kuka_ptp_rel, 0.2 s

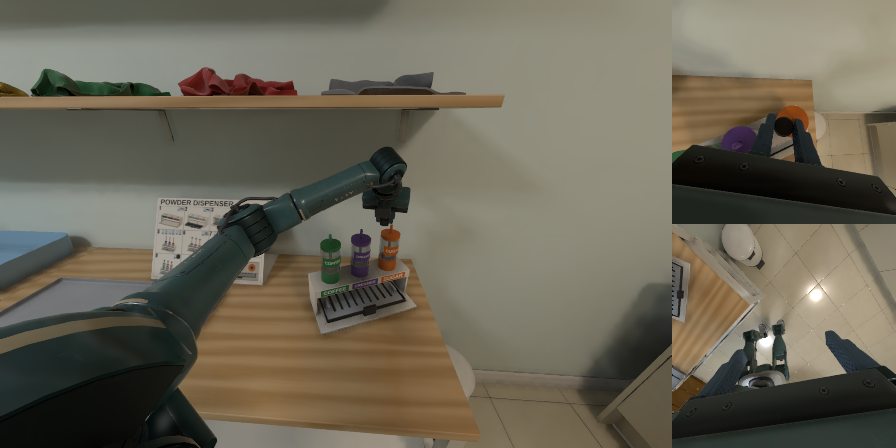R joints 155 38 -125 82 -45 108 -144, 404 -255 497, 0 0 -100, 0 -100 0, 110. L joints 85 34 -66 76 -128 89 53, 662 261 282, 54 17 -82, 31 -95 0, 25. Torso joints 416. Base. Head 34 27. Camera 105 51 554, 74 50 -45, 56 -83 0

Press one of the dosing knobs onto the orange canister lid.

L: PTP_REL {A1 0.38, A2 -1.71, A3 -0.29, A4 0.57, A5 -0.26, A6 1.04, A7 1.40}
L: GRIP(14.3)
